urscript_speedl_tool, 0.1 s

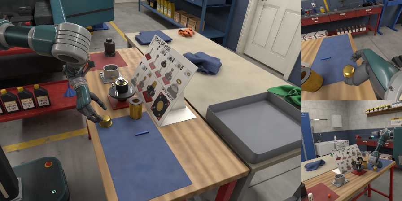R -188 575 728, 67 74 -6, -10 0 -99, 63, tips 15 8 124, 24 86 126, 6 86 125, -10 40 66, -21 39 59. Base. Camera 633, 2 57 82, 100 -4 0

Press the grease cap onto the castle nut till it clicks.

speedl(in_tool([-0.038, 0.000, 0.069, 0.00, 0.00, 0.00]), a=5)
rq_move(87)
set_thumb([0.000, 0.000, 0.000])
set_index([0.000, 0.000, 0.000])
set_middle([0.000, 0.000, 0.000])
set_ring([0.000, 0.000, 0.000])
set_little([0.000, 0.000, 0.000])
set_base([0.000, 0.000, 0.00])
